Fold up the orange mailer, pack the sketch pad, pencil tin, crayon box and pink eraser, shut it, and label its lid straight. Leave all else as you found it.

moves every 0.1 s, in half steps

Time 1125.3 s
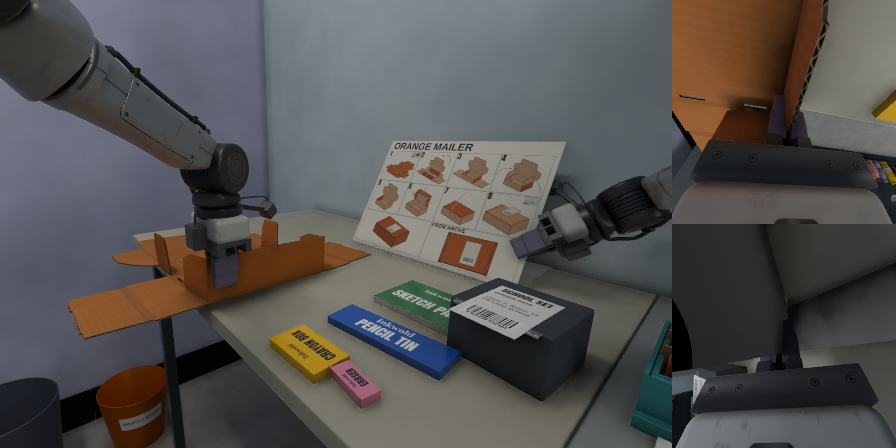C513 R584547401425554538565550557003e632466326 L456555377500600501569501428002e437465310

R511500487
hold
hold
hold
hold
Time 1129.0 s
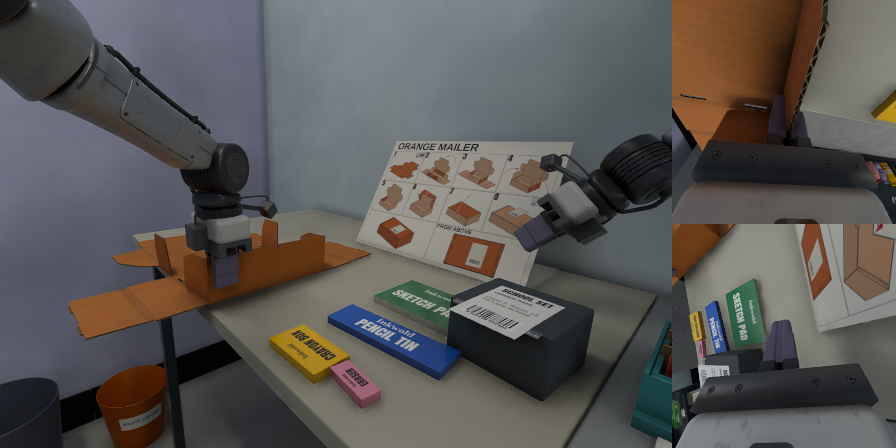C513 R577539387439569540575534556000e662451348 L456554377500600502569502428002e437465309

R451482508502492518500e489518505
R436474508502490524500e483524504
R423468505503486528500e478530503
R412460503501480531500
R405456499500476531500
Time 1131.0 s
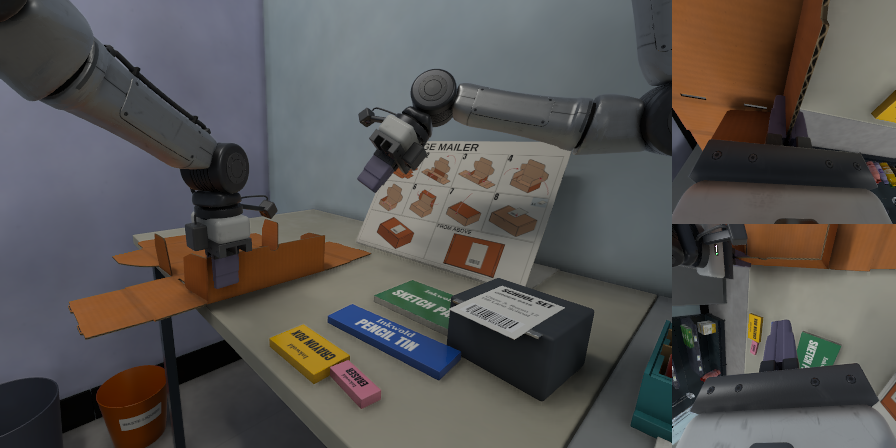C513 R513517400442581493545539580000e614490367 L456554377500600502569502428002e437465310

R499478577514540464500e443516529
R502472574515544469500e447514528
R507468568515544476500e452512524
R509468560514542480500e458508521
R508470549513538484500e463506517
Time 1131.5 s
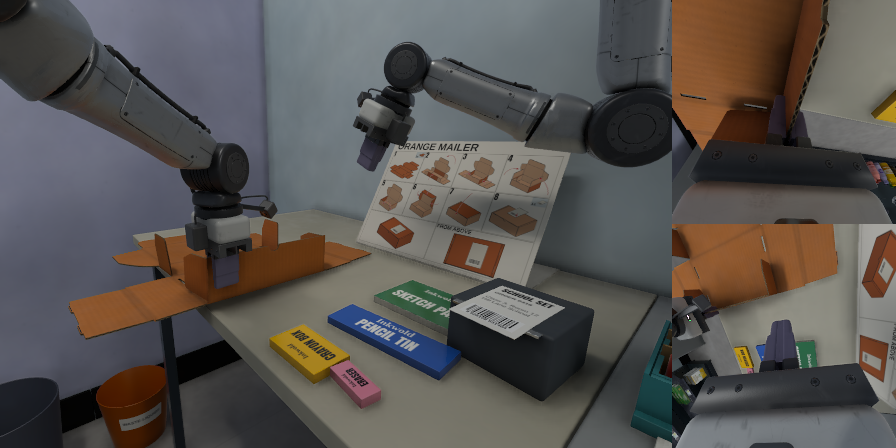C513 R514509417465591521578516560000e601493374 L456554377500600502569502428002e437465309

R508472539510534489500e469504516
R507476529508528492500e476504512
R507482521505520495500e482502509
R503490512503510497500e489500505
Re497500503
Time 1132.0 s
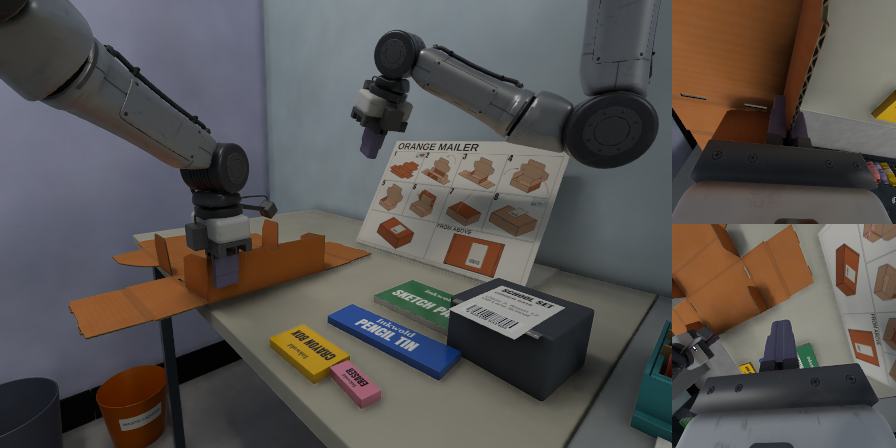C513 R515505423475591532589509545000e596494377 L456554377500600502569502428002e437465310

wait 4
R501502498
hold
R502500500
hold
hold
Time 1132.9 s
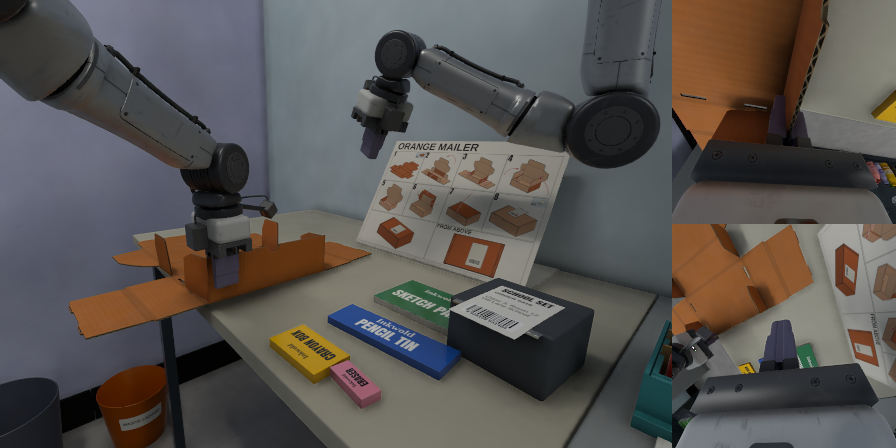C513 R516505423475591532589509545000e596494377 L456554377500600502569502428002e437465310

hold
R500504500
R500512500e498512500 L500498500e496506499
R500520500e498522500 Le491512498
R500528500e496530501 Le486518495
R498530500e498534500 Le486518495
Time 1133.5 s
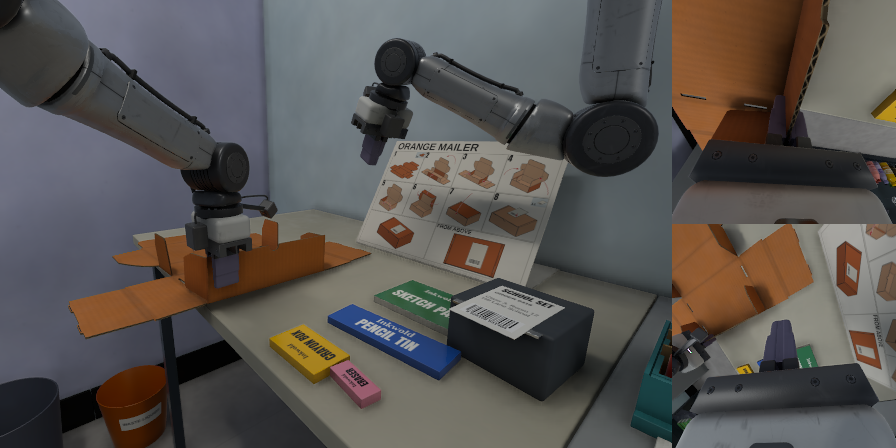C513 R516509423475591532589509545000e596497377 L456554377500600502569502428002e435467309

R500538500e498538500 Le484522494
R500540498e498540500 Le484524494
R500542498e500542500 Le484526494
R500540500e498540500 Le486524495
R500536502e499538502 Le486522495
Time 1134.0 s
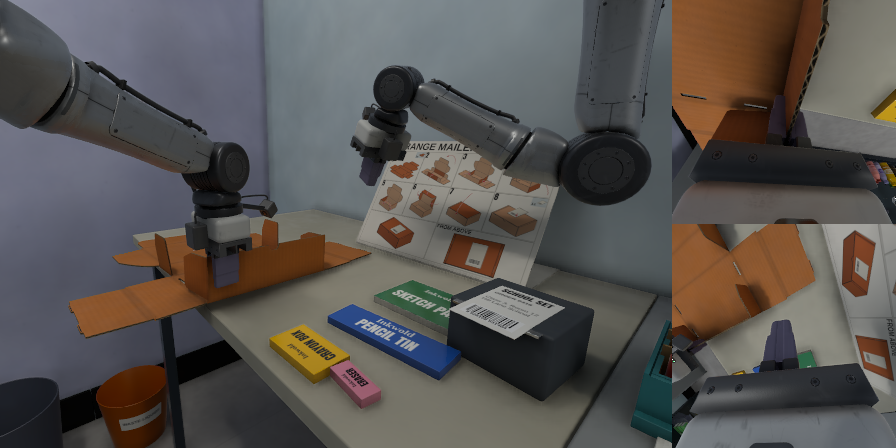C513 R516519423475591532589509545000e596508377 L456554377500600502569502428002e431474307

R500532500e498534500 L500502500e489520499
R500526500e500528500 Le492518500
R500518500e500518500
R500510500e500510500 L500502498
Re500504500
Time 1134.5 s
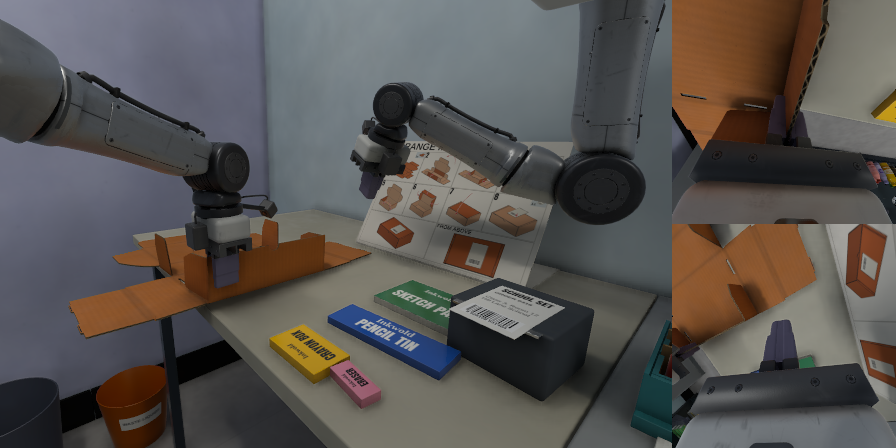C513 R516525423475591532589509545000e596514377 L456554378500600502569502428002e429477306

hold
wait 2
R500502502
R498506509501502498500
R493512522504502493500e484500508
R487520540507502488500e472500513
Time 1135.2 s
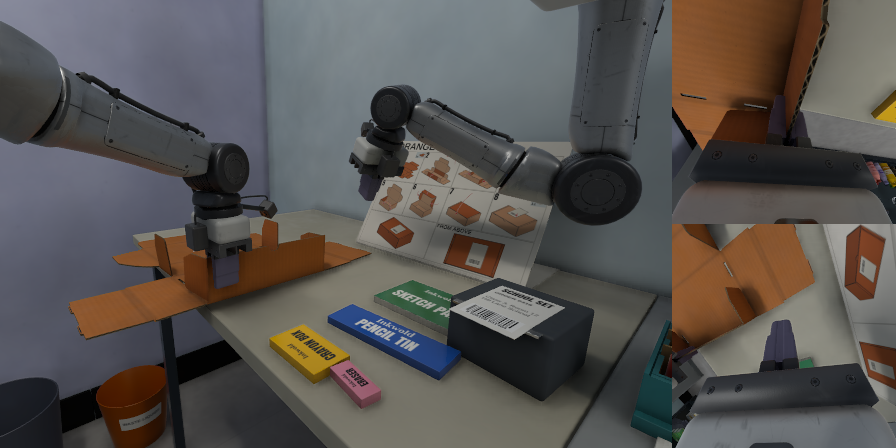C513 R515526425477592533589506545000e594514378 L456554377500600502569502428002e429477305

R483528556511500485500e462500520
R480532569512500481500e452502524
R478536578513500476500e444500531
R478536586512500472500e436494534
R477536588513498470500e431490536
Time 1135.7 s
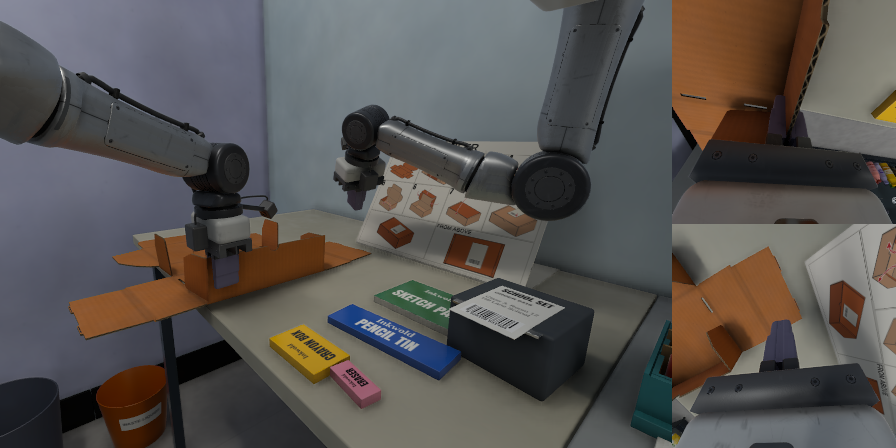C513 R510534443494591542589485544000e582514385 L456554377500600502569502428002e429477306

R479532588511496468500e429488536
R478530584508494467500e427484537
R480526577506492466500e427480537
R478522567504490468500e430476534
R479516557502490468500e436476533
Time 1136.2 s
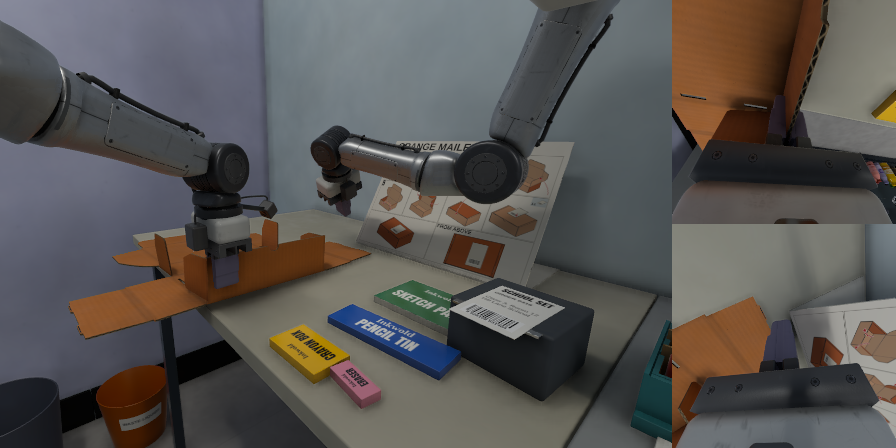C513 R504542464517586548578458547000e563509394 L456554377500600502569502428002e429477306

R481512546501490471500e443474529
R483508537500490475500e452476524
R486506528499492482500e461480518
R488504519499494486500e472486513
R493502512500496490500e482490509
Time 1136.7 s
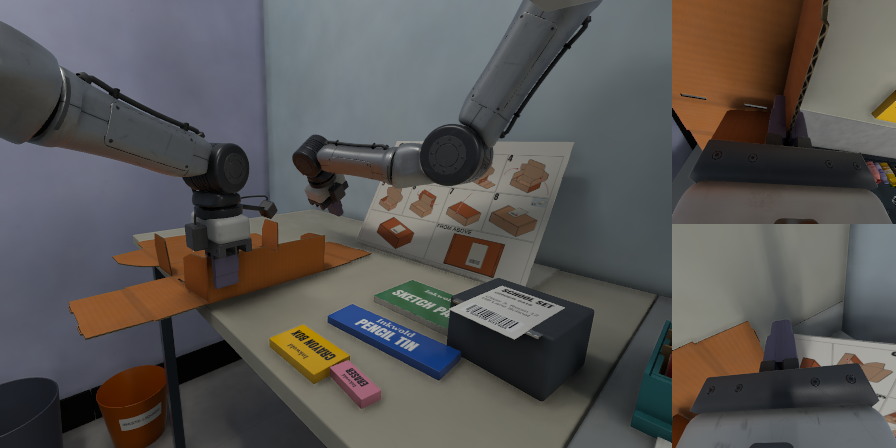C513 R500544473530581550564444553000e551504400 L456555377500600502569502428002e429477306

hold
hold
hold
R518534516
R537566532499500502500
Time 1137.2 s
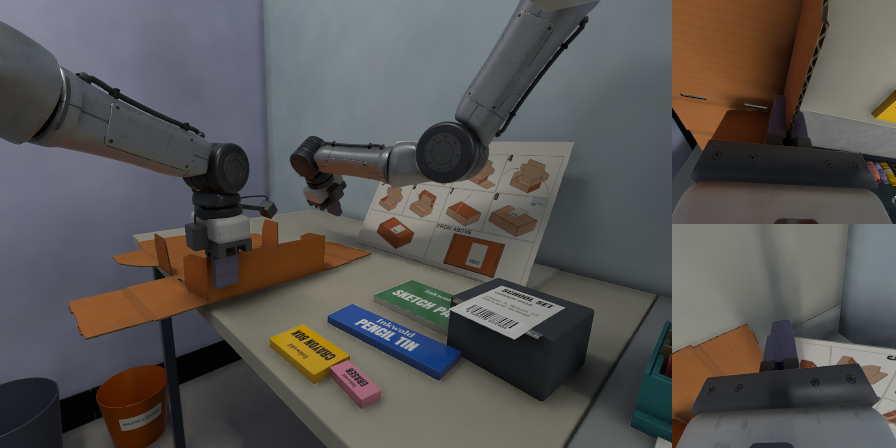C513 R501546474532580550562442553000e551503401 L456554377500600502569502428002e429477306

R555578538
R554562528
R544538503
R532514482
R524502471500498500500
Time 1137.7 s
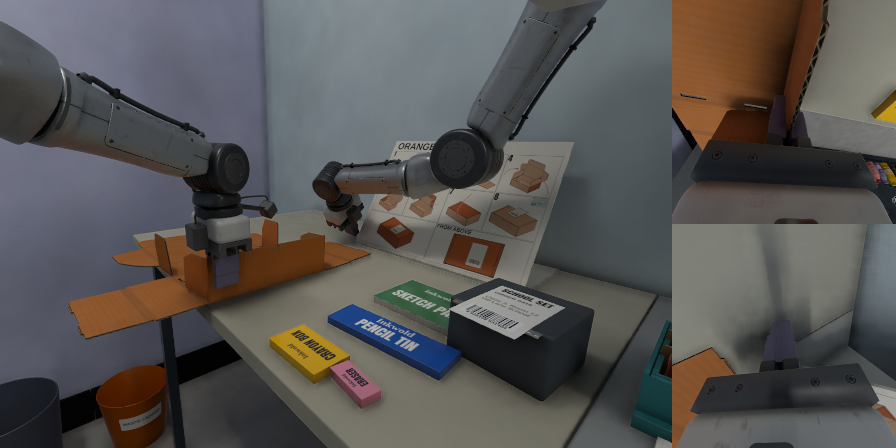C513 R512559478531581550563443554000e558506402 L456554377500600502569502428002e429477306

R524500471
R531500461
R543500448
R547502441
R547502441
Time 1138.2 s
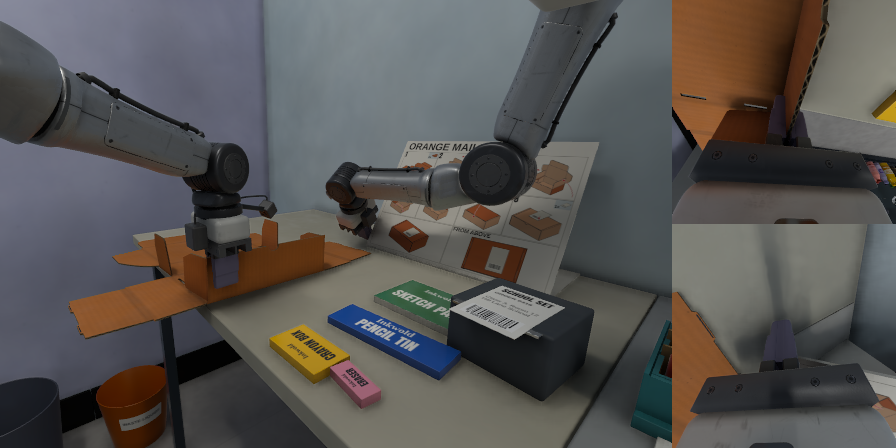C513 R521559467531581550562443554000e569511392 L456554377500600502569502428002e429477306

R546502443
R546502443
R546502443
R546502443
R536500454
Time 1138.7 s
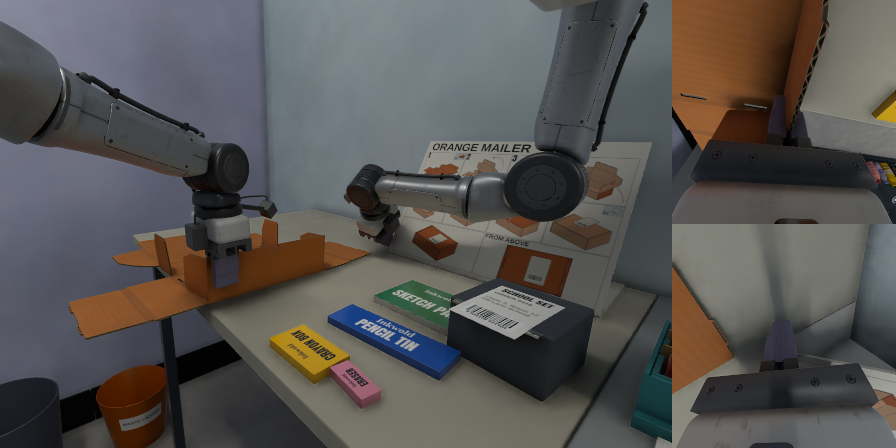C513 R531559454531581550562443554000e581514378 L456554377500600502569502428002e429477306

R521500470
R498496492
R478490501
R454468491
R442454473
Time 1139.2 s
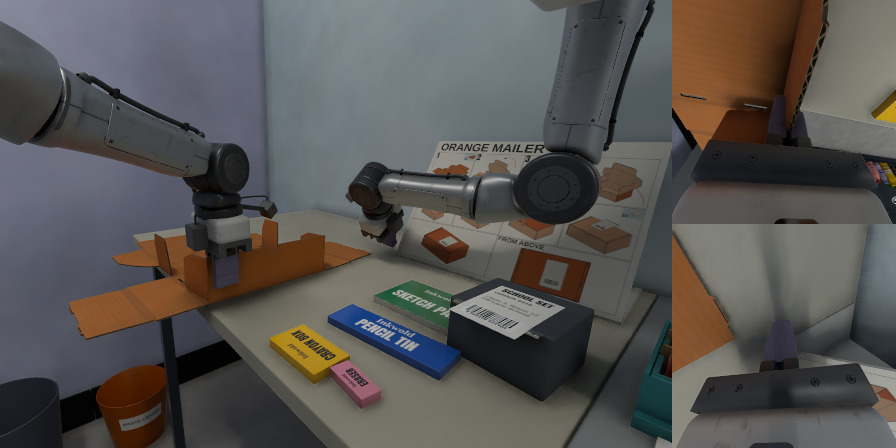C513 R531556449531581550562443554000e580514375 L456555377500600502569502428002e429477305

R457462476
hold
R502498500
hold
R498498499500498500535
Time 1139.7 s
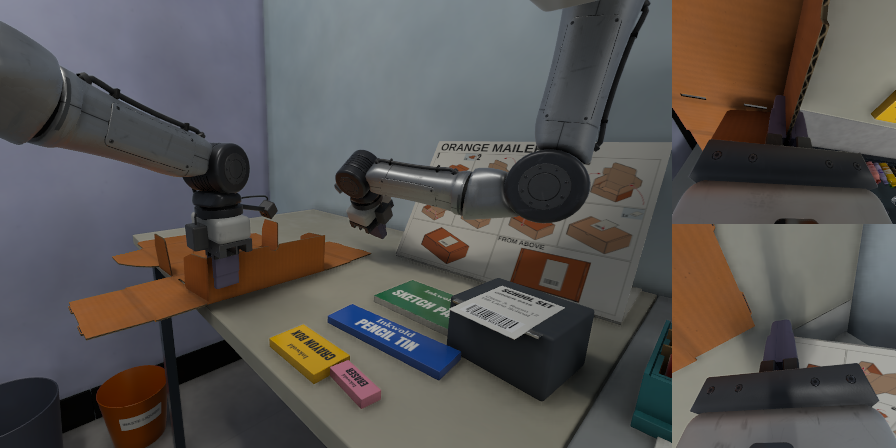C513 R526552446531581550562443554000e577514373 L456555377500600502569502428002e429477306

R485484491493486498500
R475466484487472497500
R470456479484464496500
R467458477483462496500
R465464474483462496500
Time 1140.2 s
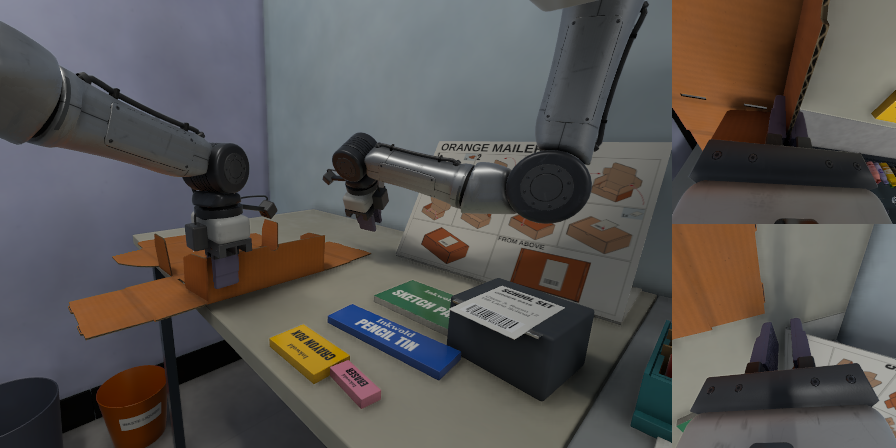C513 R521545442523585548549447570019e577514374 L456554377500600502569502428002e429477306

R462468470483464496500
R461476467483464496500
R457482461483462496500
R459490459483462496500
R458496457483464496500
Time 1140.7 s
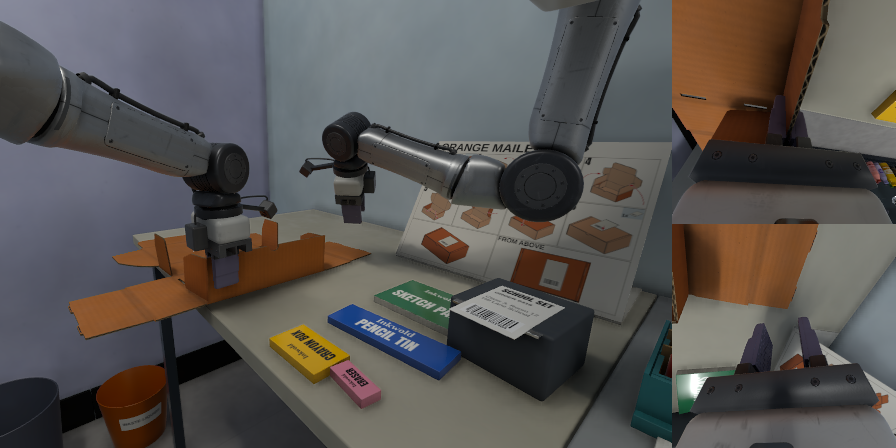C513 R509538432510591539517460590035e575513376 L456554377500600502569502428002e429477306

R458500457485464498500
R458500457485462498500
R460500456483462496500
R460500456483464496500
R458498455483464496500
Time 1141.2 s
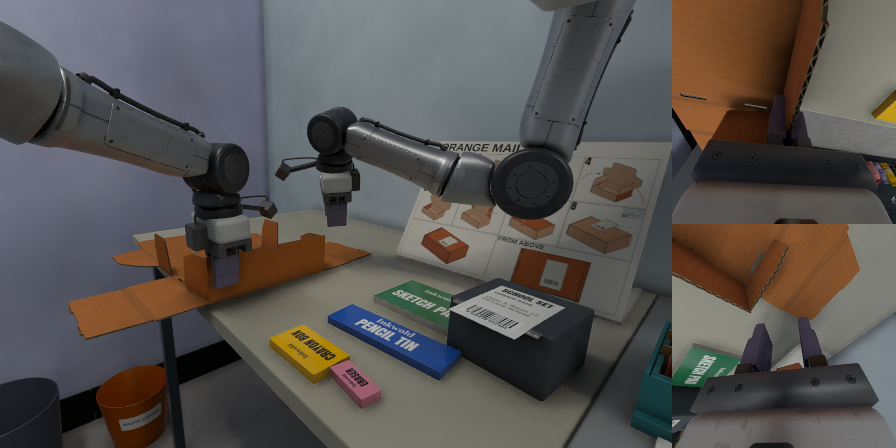C513 R499538421502596527485473595035e571513377 L456555377500600502569502428002e429477306

R458498455483464496500
R458500455483462496500
R460500456483462496500
R460500456483464496500
R460498456483464496500
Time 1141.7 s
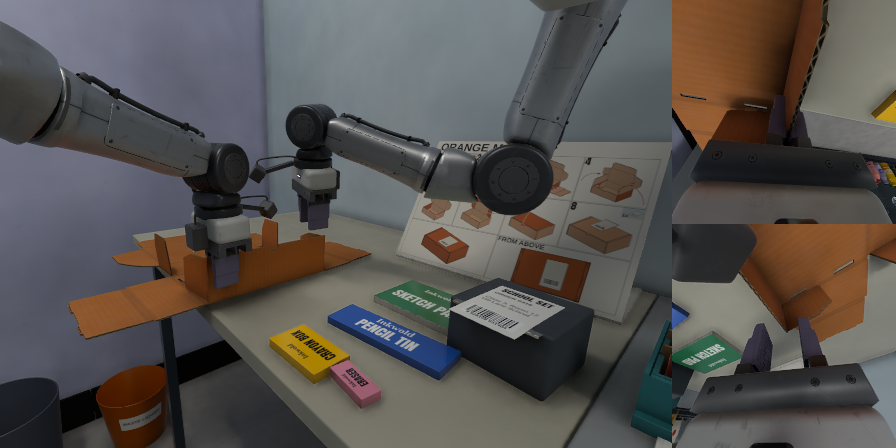C513 R488538410499599513454489588035e564511379 L456555377500600502569502428002e429477306

R460502454483462498500
R463508458483464498500
R474524469487472497500
R483542482491482498465
R494558491496490499500
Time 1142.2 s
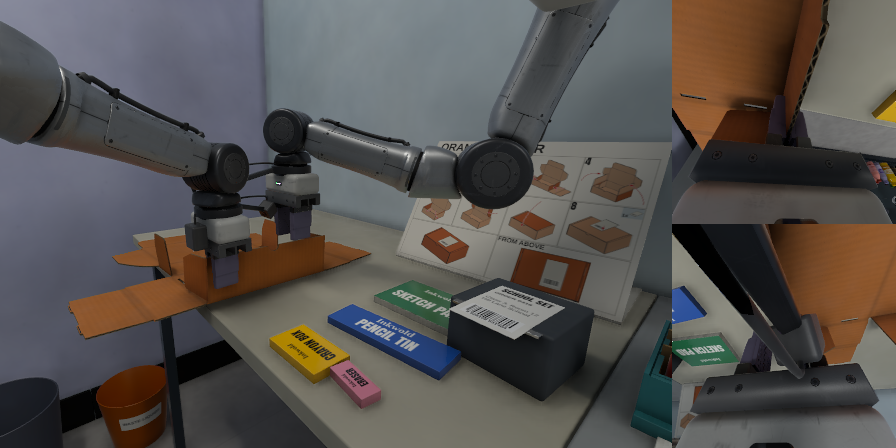C513 R480542401500600500431500573035e558509380 L456554377500600502569502428002e429477306

R499564496
R500550500
R500528502
R499510502
hold
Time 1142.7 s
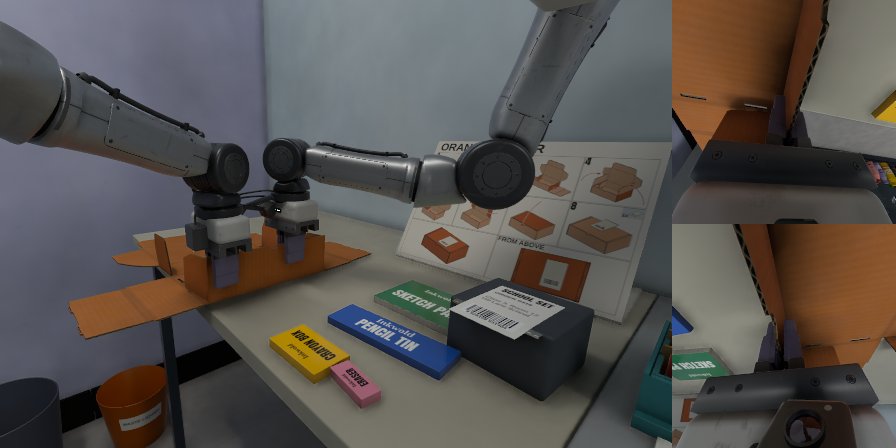C513 R480553401500600499430501572004e559510381 L456555377500600502570501428002e429477306

hold
L500500500500502502540
L500500500500502502540
L500500500500502500540
L500500500498500500540
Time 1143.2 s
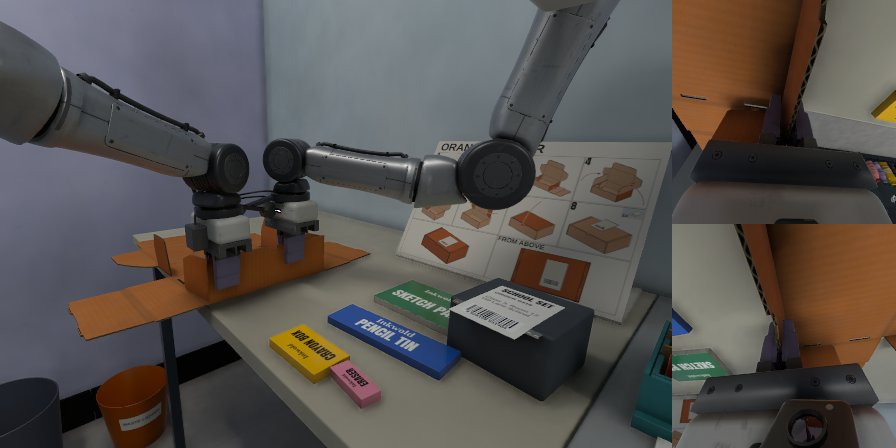C513 R480553401500600500430500571003e559510381 L456555377500600502569501428016e429478306

L500500500498500500540
L500500502500500502535
L500500500
L500500500500500500500
hold
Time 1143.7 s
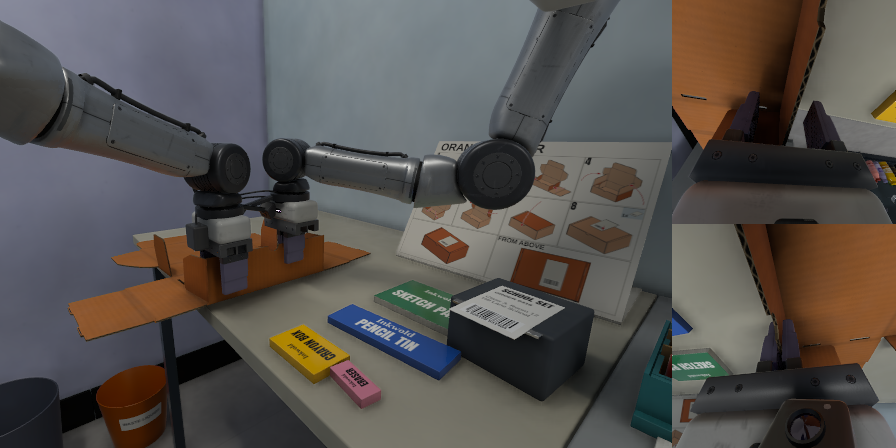C513 R480553401500600500430500572003e559510381 L456555377500600501569501428060e429478306

hold
hold
hold
L497450503499500502534
L488408509497500503500
R502500501 L457410534493500506500
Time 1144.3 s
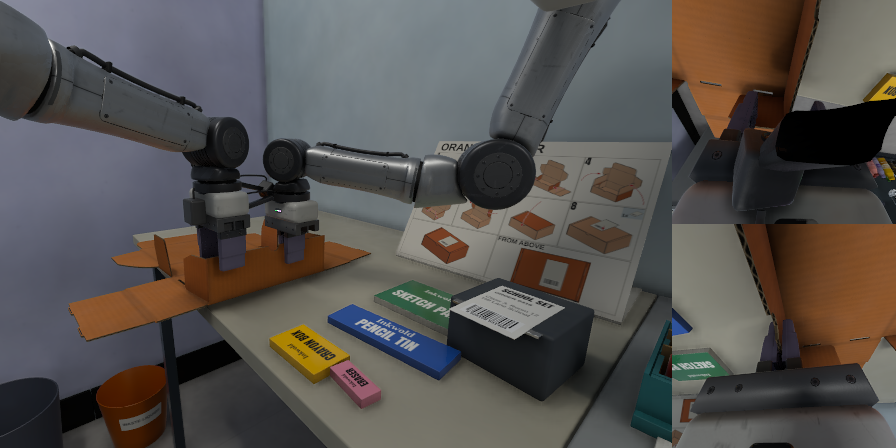C513 R480553401500600500430500571003e559510381 L455546378499600500569501428060e427474306

R507500504498502500500 L430448557490500509500
R513500509 L414478575488500509500
R513502509 L408492579490500509500
R505506505 L405498580492500508500
R502508500 L406504577493500506500e521480585
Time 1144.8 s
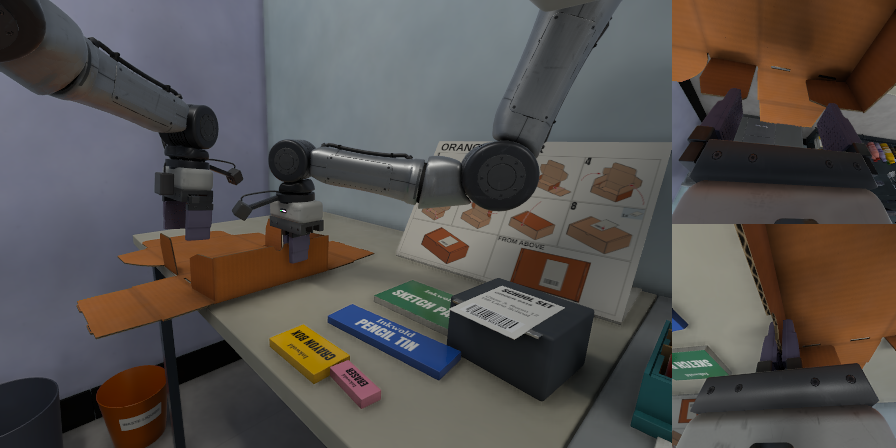C513 R482553402500600500431500572003e561510381 L431539398491599491569499428094e427468322

L413522573
L426544566499502502500
L454580540
L485600514
L509576487
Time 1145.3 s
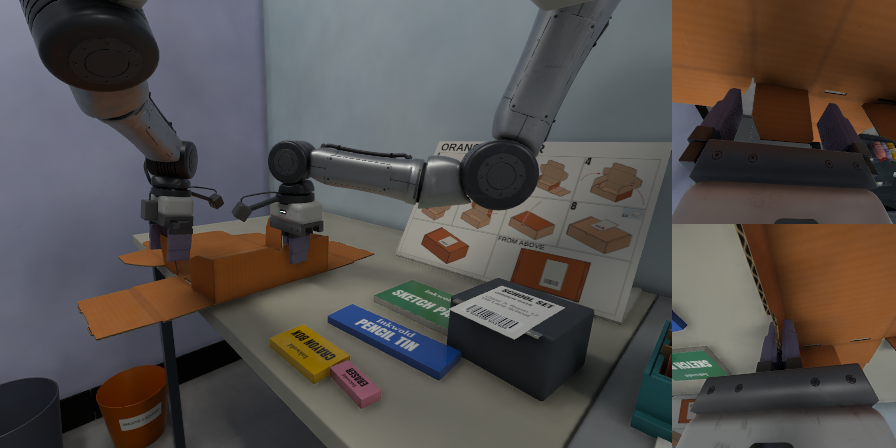C513 R482553402500600501431500572003e561510381 L419555408491599489569498428094e440471342

L521530478
L523492476502500501500
R498502499 L525474475503500497500
L531468474506500492500
L532470471508500490490e462490446
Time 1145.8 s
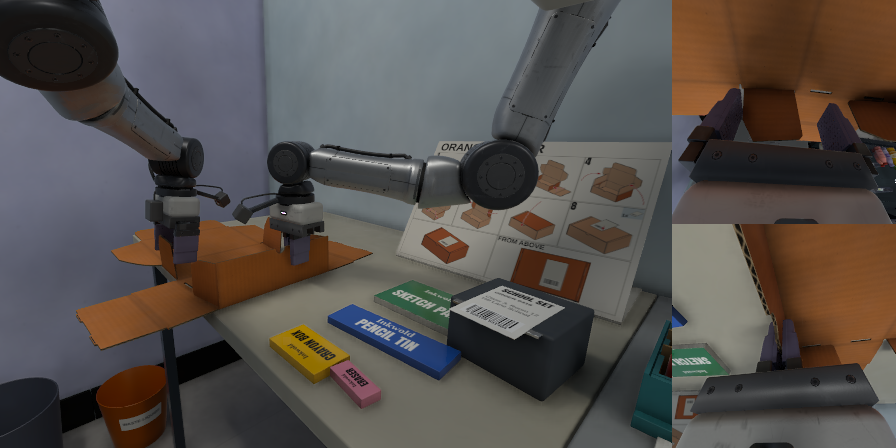C513 R483554402503600500428502569003e561510382 L425551403492599493569501427094e434472333

L534472471507500488500
L534474471507498488500
L534472471508498490500
L539480466
L544490460
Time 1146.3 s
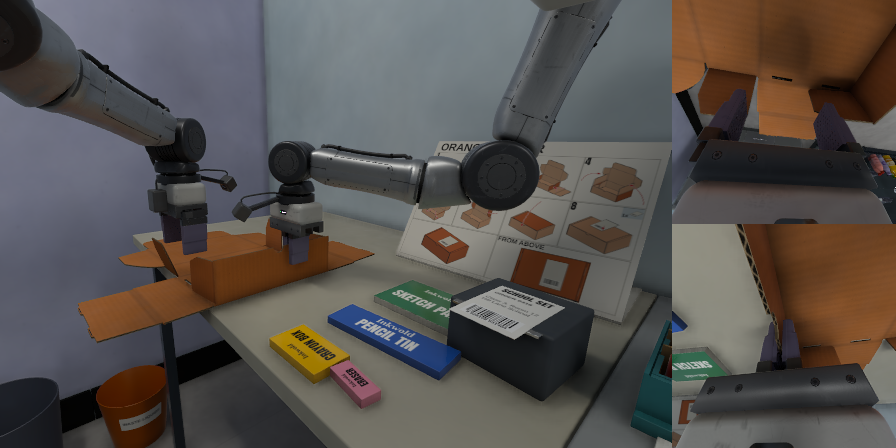C513 R482554402500600500431500572003e561510381 L434545395499600499569500428084e428470320

L544502462500500498494
L532512471
L516518483497500497488
L507516494
L502512500500502500493
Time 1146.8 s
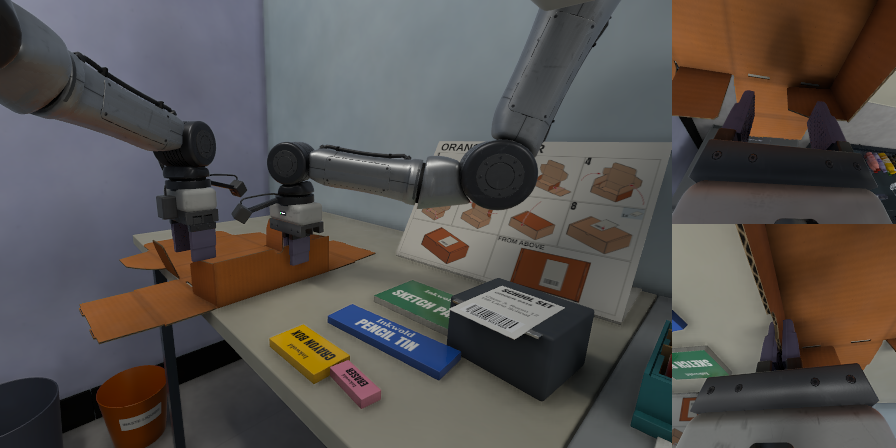C513 R482554402502600500431501572003e560510381 L440546390501600497569497428063e427472315

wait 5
R500496498
hold
hold
hold
L498482500
L494456500502498501460
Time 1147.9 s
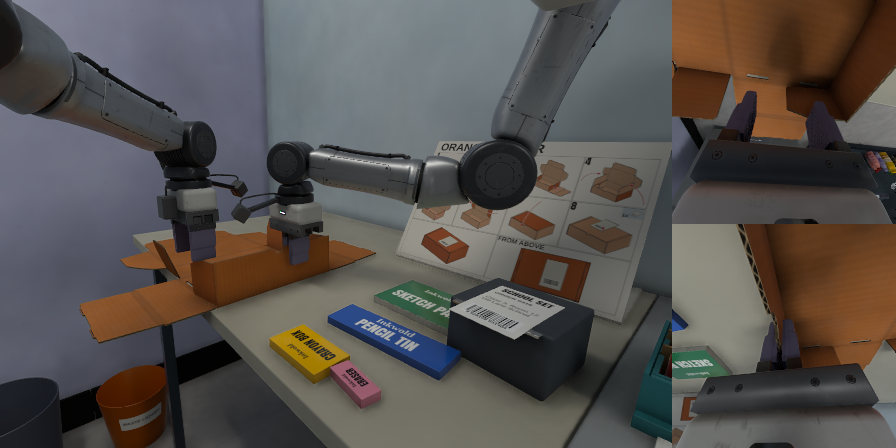C513 R482554402501600500431501572003e560510381 L440546390501600497569497427062e427472315

L470458503504498499460
L443480504505500497460
L427494506505500497500
L425496506505500497500
L428500510505500497460
